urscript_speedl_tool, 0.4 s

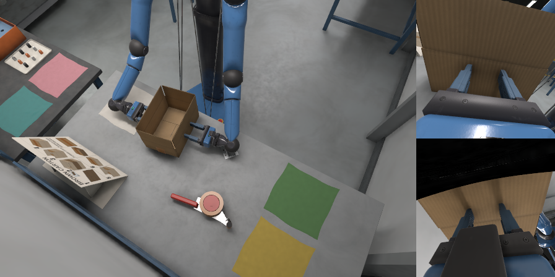R -344 1156 678, 92 0 -38, 38 0 92, 59. L -149 1156 598, -92 0 38, 38 0 92, 60. Base. Camera 1239, -4 90 43, 100 5 0

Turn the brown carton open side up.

speedl(in_tool([0.000, 0.000, 0.000, 0.00, 0.00, 0.00]), a=5) # right
rq_move(94) # right
speedl(in_tool([0.000, 0.000, 0.000, 0.00, 0.00, 0.00]), a=5) # left
rq_move(93) # left
set_base([-0.005, 0.045, -0.048])
